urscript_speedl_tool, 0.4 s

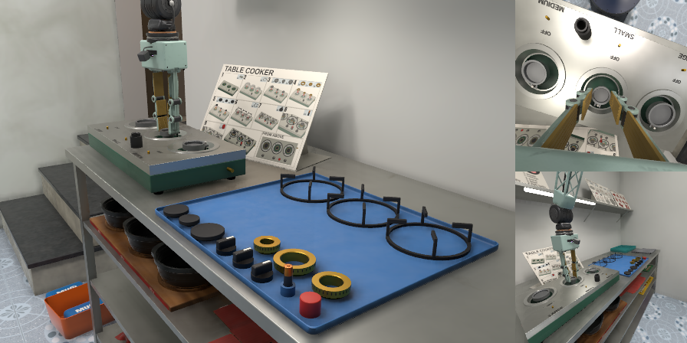R -266 310 1431, 0 100 0, -70 0 71, 46. Base. Camera 427, 0 30 95, 100 0 0

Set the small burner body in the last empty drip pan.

speedl(in_tool([-0.001, 0.000, 0.008, 0.00, 0.00, 0.00]), a=5)
rq_move(201)
set_base([0.000, 0.000, 0.000])
